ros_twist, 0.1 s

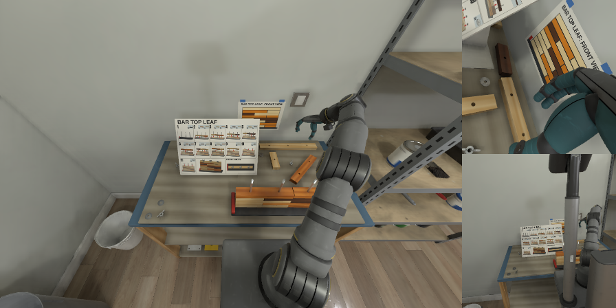R 582 -182 253, 1 0 -100, 81 59 1, 56, tips 13 5 104, 18 73 106, 4 74 105. Base. Head 0 47. Camera 20 158 713, 68 0 -73, 0 -100 0

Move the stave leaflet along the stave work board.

twist: {linear: {x: 0.021, y: 0.047, z: 0.118}, angular: {x: 0.07, y: -0.09, z: -0.13}}
gripper: {position: 0.056}
thumb: {thumb_x: 0.000, thumb_y: 0.000, thumb_z: 0.000}
index: {index_x: 0.000, index_y: 0.000, index_z: 0.000}
middle: {middle_x: 0.000, middle_y: 0.000, middle_z: 0.000}
cmd_vel: {linear: {x: 0.000, y: 0.000}, angular: {z: 0.00}}
head: {pan: 0.00, tilt: 0.00}
